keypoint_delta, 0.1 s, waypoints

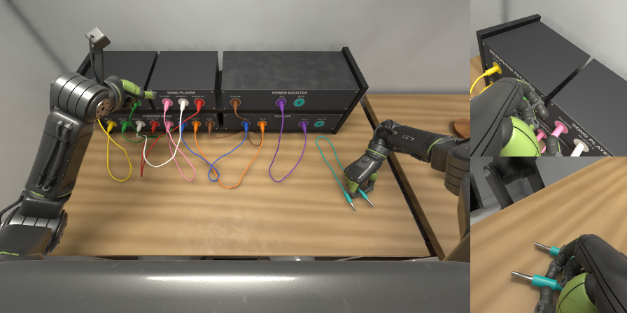R 423 642 240, 18 85 -50, -94 -1 -35, 1, tips 19 33 106, 19 55 108, 7 43 67, -10 41 60, -21 40 54. L -237 371 435, 52 66 54, 81 -18 -57, 15, tips 17 -26 107, 17 -68 108, 6 -44 74, -10 -40 66, -21 -39 59. Base. Head 0 58. Camera 639, 0 85 52, 100 0 0

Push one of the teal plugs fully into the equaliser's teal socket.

R500491501496499498504499501t503529479i507472475m500500498r500501498l500500500 L501500499503499499495500504t500501500i500500500m500500499r500501500l500500500 B500500500 E502497
